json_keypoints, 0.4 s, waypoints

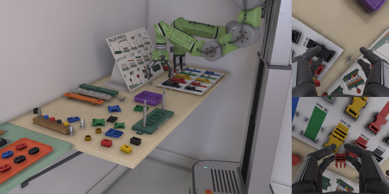R 353 -182 65, -7 -1 -100, -19 98 0, 18, tips 18 -17 147, 18 17 147, -18 21 148, -18 -21 148. L 460 -25 66, 0 0 -100, 98 19 0, 99, tips 18 58 147, 18 -57 147, -18 -57 147, -18 58 147. Base. Camera 391 1775 657, 7 -93 -37, -100 -9 4
{"right": {"points": [361.1, -181.2, 184.2, 356.1, -200.7, 64.5, 349.1, -163.7, 64.6], "thumb": [18.1, -16.9, 146.7], "index": [18.4, 16.8, 146.7], "middle": [-18.4, 21.2, 147.7], "ring": [-18.4, -21.4, 147.9]}, "left": {"points": [459.9, -25.3, 186.1, 518.2, -14.0, 66.0, 401.2, -36.4, 66.2], "thumb": [18.3, 57.6, 147.0], "index": [18.4, -57.5, 146.8], "middle": [-18.4, -57.4, 146.6], "ring": [-18.4, 57.6, 146.8]}, "base": [0.0, 0.0, 0.000]}

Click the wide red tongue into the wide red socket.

{"right": {"points": [359.2, -179.1, 185.4, 354.6, -199.2, 65.6, 347.5, -161.7, 65.7], "thumb": [18.1, -17.1, 146.8], "index": [18.4, 17.2, 146.8], "middle": [-18.4, 7.6, 143.3], "ring": [-18.4, -6.8, 142.9]}, "left": {"points": [457.7, -23.8, 186.9, 516.3, -12.2, 66.9, 399.0, -35.3, 66.9], "thumb": [18.4, 57.8, 146.9], "index": [18.4, -57.8, 146.8], "middle": [-18.4, -57.8, 146.6], "ring": [-18.4, 57.4, 146.7]}, "base": [-18.4, 43.7, -0.142]}
